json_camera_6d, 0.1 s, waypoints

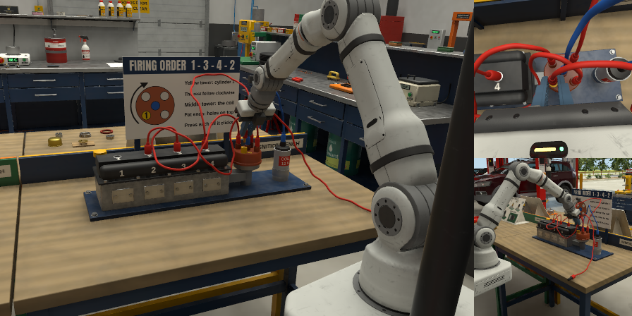R 29 -84 1354, -27 62 73, 91 -9 40, 15. Base. Camera 559, 4 -95 -32
{"arm": {"position": [0.029, -0.084, 1.354], "rotation": [-0.316, -0.777, 0.545, 0.911, -0.087, 0.404], "gripper": 0.015}, "base": [0.000, 0.000, 0.000]}

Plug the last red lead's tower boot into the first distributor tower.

{"arm": {"position": [0.028, -0.074, 1.356], "rotation": [-0.315, -0.800, 0.511, 0.911, -0.105, 0.398], "gripper": 0.000}, "base": [0.000, 0.000, 0.000]}
